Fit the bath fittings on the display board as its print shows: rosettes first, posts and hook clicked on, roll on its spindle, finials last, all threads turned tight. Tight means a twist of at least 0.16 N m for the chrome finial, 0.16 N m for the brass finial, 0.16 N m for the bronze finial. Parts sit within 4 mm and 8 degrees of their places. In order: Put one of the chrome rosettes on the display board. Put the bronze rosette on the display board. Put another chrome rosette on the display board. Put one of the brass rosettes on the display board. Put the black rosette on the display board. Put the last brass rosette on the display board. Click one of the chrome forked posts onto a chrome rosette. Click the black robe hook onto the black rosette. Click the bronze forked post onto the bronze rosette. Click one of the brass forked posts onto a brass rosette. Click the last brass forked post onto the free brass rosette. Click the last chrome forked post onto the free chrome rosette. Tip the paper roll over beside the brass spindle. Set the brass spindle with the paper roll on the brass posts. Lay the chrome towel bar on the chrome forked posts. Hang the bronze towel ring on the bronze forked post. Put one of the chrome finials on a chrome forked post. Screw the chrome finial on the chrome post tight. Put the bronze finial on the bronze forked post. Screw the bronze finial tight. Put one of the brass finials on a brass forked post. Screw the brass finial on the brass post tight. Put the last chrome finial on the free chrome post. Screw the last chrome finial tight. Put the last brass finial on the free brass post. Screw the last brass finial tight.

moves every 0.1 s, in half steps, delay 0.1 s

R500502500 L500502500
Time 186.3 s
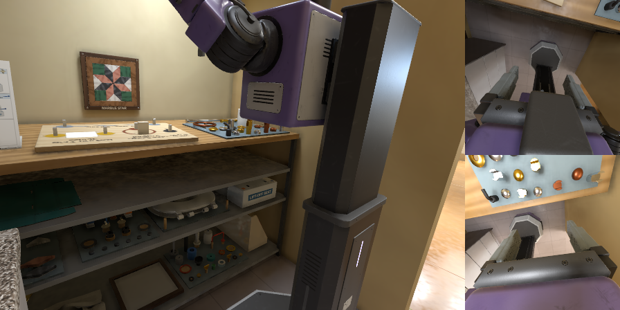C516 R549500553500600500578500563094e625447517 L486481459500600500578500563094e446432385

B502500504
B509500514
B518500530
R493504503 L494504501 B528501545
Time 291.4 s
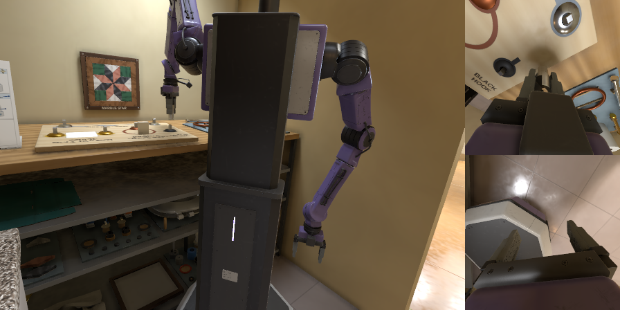C516 R592671465500600500596500472094e618537465 L423539547500600500514500599029e445419500

L356494449500502502500e469514506
L356494447500502502500e474518512
L356494445500502502500e473522518
L357494443500502502500e471528522
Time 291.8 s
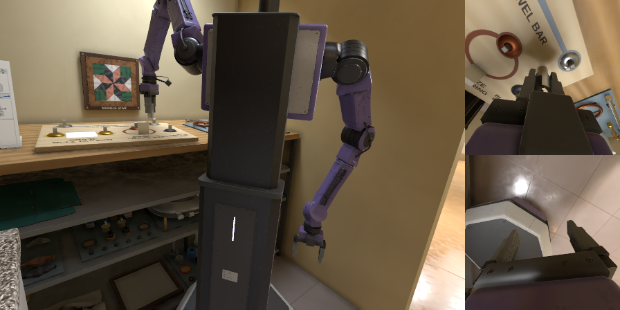C516 R592671465500600500596500472094e618537465 L400539539500600500515500599029e440422501

L359494441500502502500e466532527
L359494439e460538526
L361494439500502502500e449540515
L362494437e442546510
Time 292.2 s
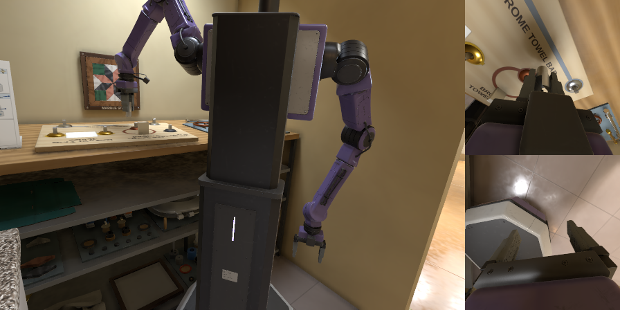C516 R592671465500600500596500472094e618537465 L378538530500600500516500599029e433427505

L362494437500504502500e433550500
L362494435e431558500
L362496437e425562491
L362498437e423572487
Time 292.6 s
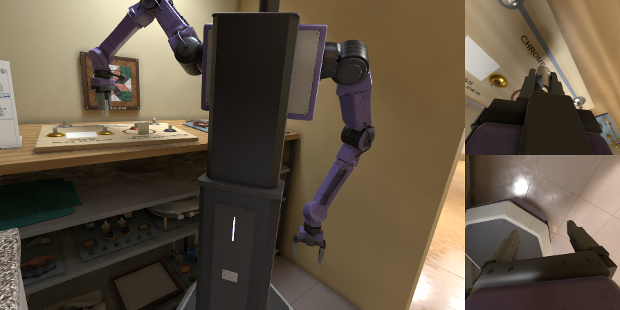C516 R592671465500600500596500472094e618537465 L356536520500600500518500598029e422436505

L364500438502502502500e420580478
L371506441e423588475
L386510447e429590473
L419518462500502502500
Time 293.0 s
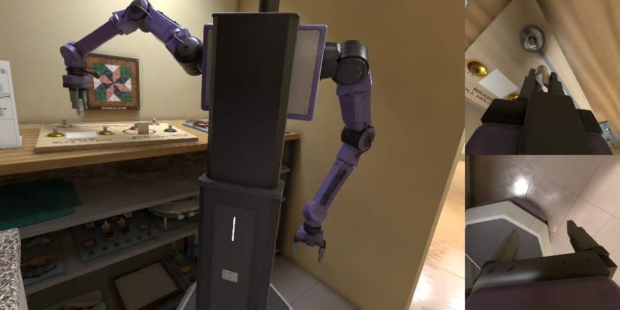C516 R592671465500600500596500472094e618537465 L334536510500600500519500598029e409450501

L449522476
L477522491
L490516497
hold
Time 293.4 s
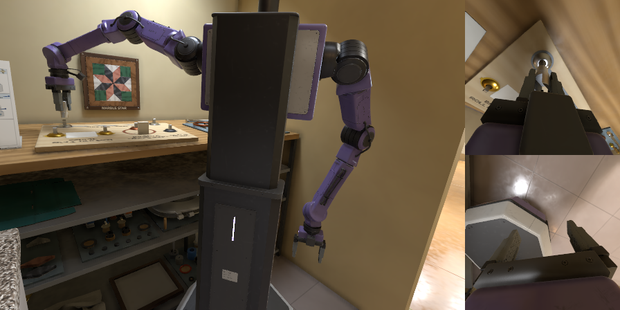C516 R592671465500600500596500472094e618537465 L326539506500600500519500598029e405456499

hold
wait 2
L502502500
L502506500
L500510500
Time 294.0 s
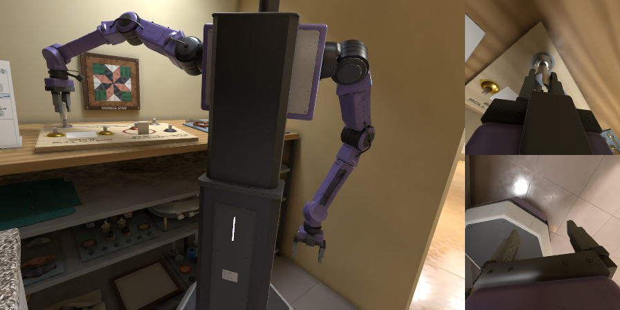C516 R592671465500600500596500472094e618537465 L325540506499600500519500598029e405457499

L500514500
L500516500
L500516500
L500516500
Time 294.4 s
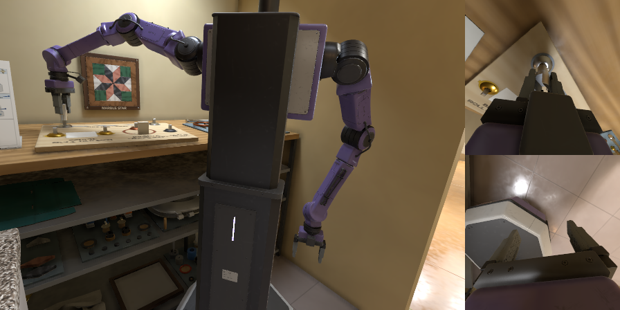C516 R592671465500600500596500472094e618537465 L325542506499600500519500598029e404458499

L500516500
L500518500
L500518500
L502516500
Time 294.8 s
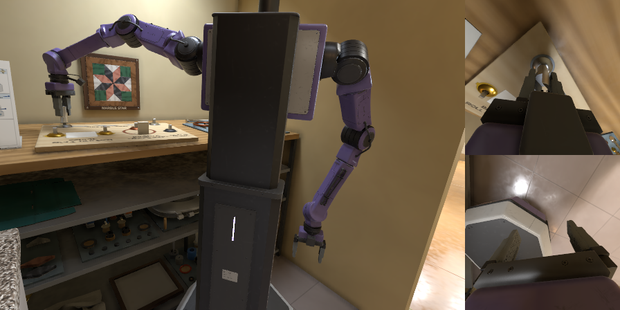C516 R592671465500600500596500472094e618537465 L325544506499600500519500598029e404459499

L502516500
L502516500
L500518500
L500522500
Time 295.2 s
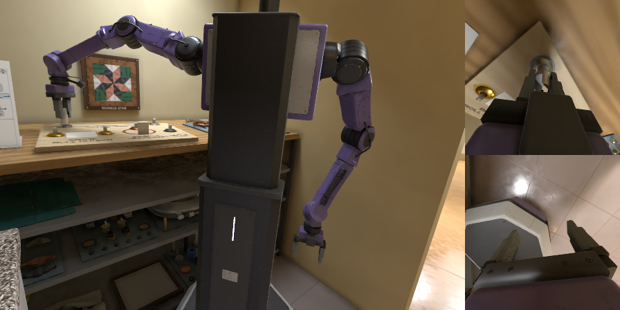C516 R592671465500600500596500472094e618537465 L325546506499600500519500598029e403460499

L500528498
L500532498
L500538498
L500542498
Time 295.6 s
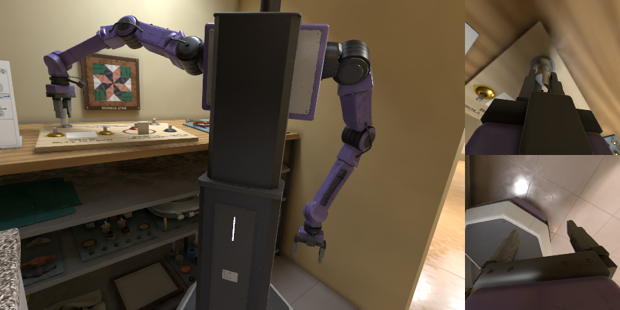C516 R592672465500600500596500472094e618537464 L325546506498600500520500598029e403461499

L500546500
L500550500
L493508503500500500500
hold
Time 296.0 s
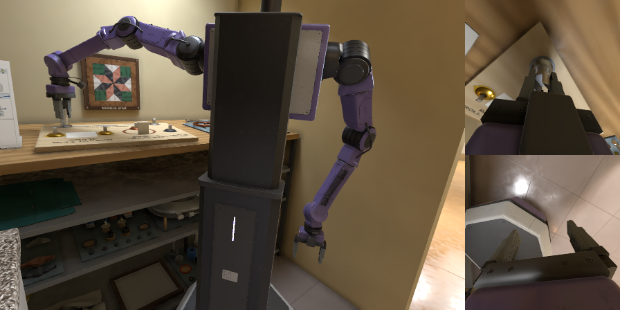C516 R592672465499600500596501472094e618537465 L325547506497600500520500598030e403462499

hold
hold
hold
hold
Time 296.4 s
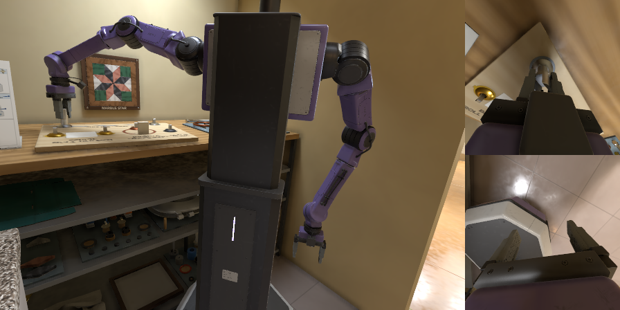C516 R592671465500600500596500472094e618537465 L325547506497600500520500598029e403461499

L498504502
L500500500
L500498500
hold
hold
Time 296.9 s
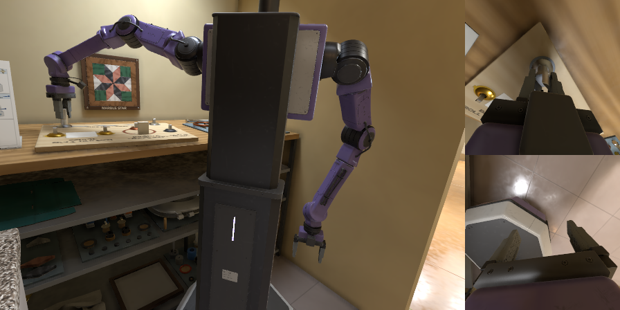C516 R592671465500600500596500472094e618537465 L325547506497600500520500598029e404460499

hold
L500500500500500498513
hold
hold
hold
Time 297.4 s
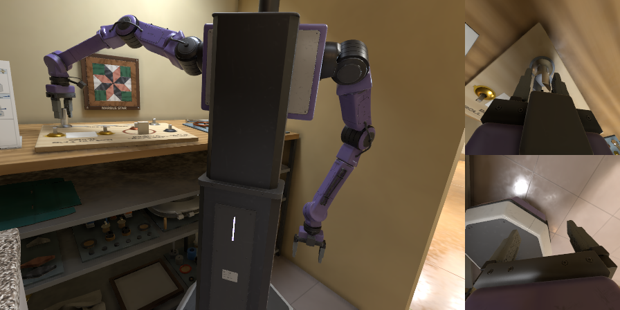C516 R592671465500600500596500472094e618537465 L325546506498600500520500598042e404460499

L500486500
L500454500
L508422503500502502500
L521402507500506502500
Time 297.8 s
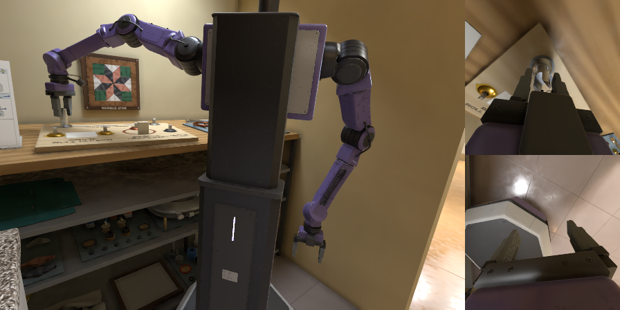C516 R592671465500600500596500472094e618537465 L325543506498600500520500598042e404459499

L540408514498520502500
L562432521498542502500
L583460530497560504500
L598484536497572504500
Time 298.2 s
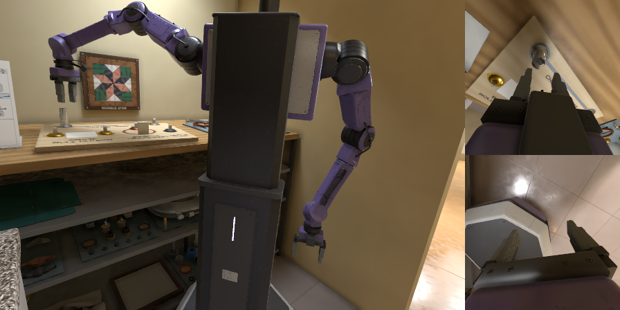C516 R592671465500600500596500472094e618537465 L333528509496600500537501593042e413444503

L607494540497576506500
L613500541497578506500
L613500543499578506500
L613502541499578506500e581438500
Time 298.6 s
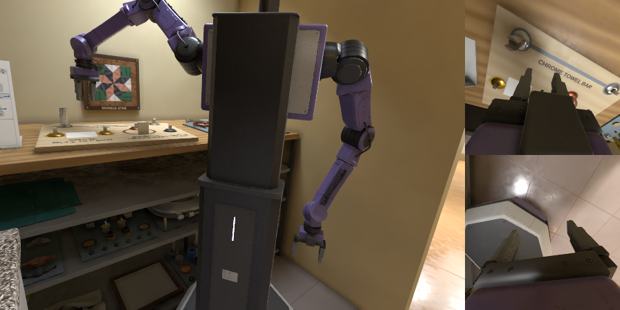C516 R592671465500600500596500472094e618537465 L350528516493600501571504570042e427432505

L613502543501578506500e578442493
L613502543503578505500e579452497
L615500543503578505500e576456491
L615500543506578503500e576462493
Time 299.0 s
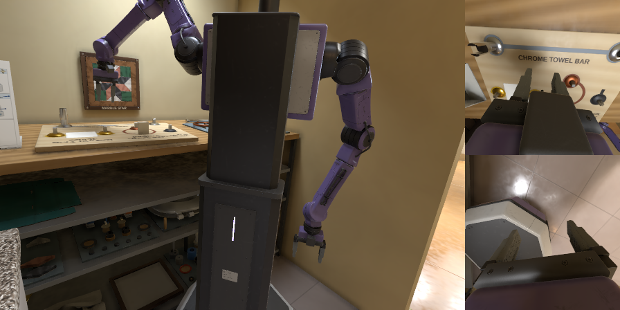C516 R592671465500600500596500472094e618537464 L368527523491599506594507534042e439424505

L615502543506578503500e571464486
L615502543506578503500e568470488
L615502543506578501500e567474487
L615500543506576499500e565478487
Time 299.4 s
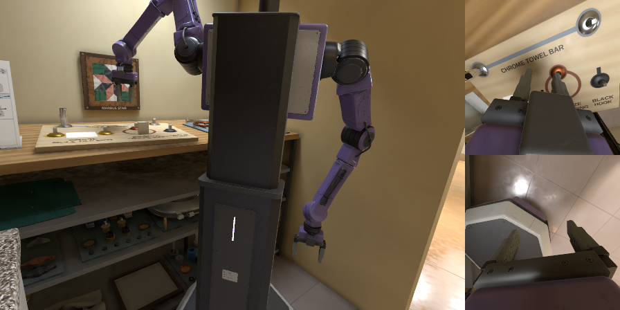C516 R592671465500600500596500472094e618537464 L386527530493599512599508492042e450418503

L615500541506576499500e564482489
L618500539507576497500e562486489
L618502535507578497500e560488491
L618502533507578495500e560492493
